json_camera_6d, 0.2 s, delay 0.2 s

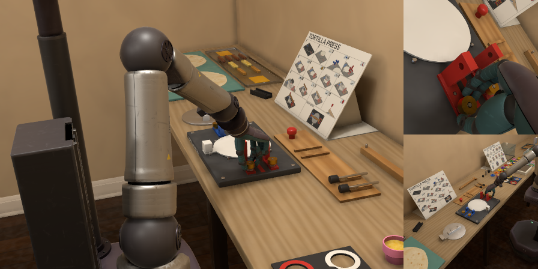R 135 81 1429, 7 92 38, 69 -32 65, 26, tips 15 26 125, 24 67 126, 7 67 126, -10 40 65, -21 39 59. Base. Camera 682, -7 -92 -39
{"arm": {"position": [0.135, 0.081, 1.429], "rotation": [-0.723, -0.214, 0.657, 0.688, -0.319, 0.652], "gripper": 0.026, "thumb": [0.015, 0.026, 0.125], "index": [0.024, 0.067, 0.126], "middle": [0.007, 0.067, 0.126], "ring": [-0.010, 0.040, 0.065], "little": [-0.021, 0.039, 0.059]}, "base": [0.000, 0.000, 0.000]}

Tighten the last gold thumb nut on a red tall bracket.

{"arm": {"position": [0.136, 0.080, 1.429], "rotation": [-0.697, -0.233, 0.678, 0.714, -0.314, 0.626], "gripper": 0.005, "thumb": [0.017, 0.050, 0.117], "index": [0.022, 0.054, 0.122], "middle": [0.006, 0.055, 0.121], "ring": [-0.010, 0.040, 0.064], "little": [-0.021, 0.039, 0.057]}, "base": [0.000, 0.000, 0.000]}
